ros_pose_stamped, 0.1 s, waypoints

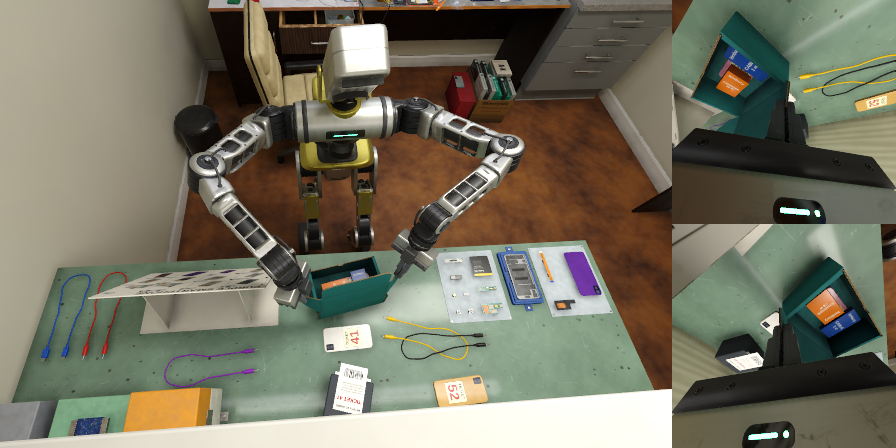R 558 -161 174, 13 20 -97, -91 41 -4, 2. L 512 117 173, 33 -31 -89, 74 68 4, 2. Base. Camera 797 -118 1056, -46 7 -89, 10 99 3
right_pose: {position: {x: 0.5579, y: -0.1606, z: 0.1742}, orientation: {x: -0.542, y: 0.832, z: 0.046, w: 0.111}}
right_gripper: {position: 0.0021}
left_pose: {position: {x: 0.5117, y: 0.1169, z: 0.1733}, orientation: {x: 0.396, y: 0.889, z: -0.074, w: 0.219}}
left_gripper: {position: 0.0021}
base: {forward: 0.0000, left: 0.0000, turn_left: 0.000}

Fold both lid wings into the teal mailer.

right_pose: {position: {x: 0.5451, y: -0.1544, z: 0.1723}, orientation: {x: -0.441, y: 0.887, z: 0.036, w: 0.131}}
right_gripper: {position: 0.0038}
left_pose: {position: {x: 0.5017, y: 0.1063, z: 0.1715}, orientation: {x: 0.290, y: 0.925, z: -0.050, w: 0.239}}
left_gripper: {position: 0.0038}
base: {forward: -0.0001, left: 0.0000, turn_left: 0.000}
